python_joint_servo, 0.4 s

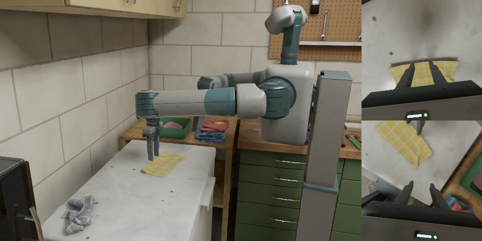R joints 76 39 -81 132 -109 96 54, 490 -144 130, 18 3 -98, 58 -81 8, 56. L joints 86 16 -104 83 -92 74 68, 645 35 38, 0 0 -100, 0 -100 0, 49. Torso joints 765. Base. Camera -35 1243 665, 38 -87 -30, -91 -40 1
right.servo_j([1.319, 0.686, -1.406, 2.299, -1.898, 1.674, 0.940])
right.gripper.move(0.056)
left.servo_j([1.500, 0.273, -1.820, 1.450, -1.612, 1.294, 1.190])
left.gripper.move(0.049)
torso.move(0.765)
base.move(0.000, 0.000, 0.000)

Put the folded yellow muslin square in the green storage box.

right.servo_j([1.357, 0.672, -1.457, 2.304, -1.902, 1.658, 0.655])
right.gripper.move(0.059)
left.servo_j([1.479, 0.267, -1.828, 1.434, -1.629, 1.277, 1.186])
